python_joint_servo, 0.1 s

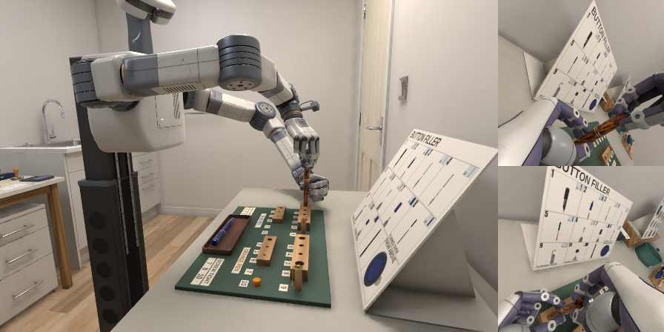R joints 95 0 -102 82 72 -105 134, 547 29 965, -2 1 -100, 59 -81 -2, 7, tips 14 35 125, 24 57 125, 6 57 125, -10 43 56, -22 42 51. L joints 73 34 -123 72 44 50 124, 549 34 888, -39 -92 1, -92 39 8, 9, tips 15 -34 124, 25 -57 126, 7 -59 125, -10 -43 56, -22 -41 51. Torso joints 695. Base. Camera 570 -825 1121, -22 96 -18, 97 22 -3
right.servo_j([1.662, -0.004, -1.783, 1.434, 1.257, -1.830, 2.338])
right.gripper.move(0.007)
right.move_thumb(0.014, 0.035, 0.125)
right.move_index(0.024, 0.057, 0.125)
right.move_middle(0.006, 0.057, 0.125)
right.move_ring(-0.010, 0.043, 0.056)
right.move_little(-0.022, 0.042, 0.051)
left.servo_j([1.280, 0.586, -2.138, 1.261, 0.764, 0.878, 2.167])
left.gripper.move(0.009)
left.move_thumb(0.015, -0.034, 0.124)
left.move_index(0.025, -0.057, 0.126)
left.move_middle(0.007, -0.059, 0.125)
left.move_ring(-0.010, -0.043, 0.056)
left.move_little(-0.022, -0.041, 0.051)
torso.move(0.695)
base.move(0.000, 0.000, 0.000)

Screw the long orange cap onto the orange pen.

right.servo_j([1.661, -0.004, -1.783, 1.432, 1.258, -1.831, 2.340])
right.gripper.move(0.000)
right.move_thumb(0.016, 0.039, 0.124)
right.move_index(0.024, 0.055, 0.124)
right.move_middle(0.006, 0.055, 0.124)
right.move_ring(-0.011, 0.042, 0.056)
right.move_little(-0.021, 0.041, 0.052)
left.servo_j([1.279, 0.588, -2.136, 1.265, 0.767, 0.874, 2.162])
left.gripper.move(0.000)
left.move_thumb(0.019, -0.057, 0.116)
left.move_index(0.021, -0.043, 0.120)
left.move_middle(0.006, -0.047, 0.119)
left.move_little(-0.021, -0.041, 0.051)
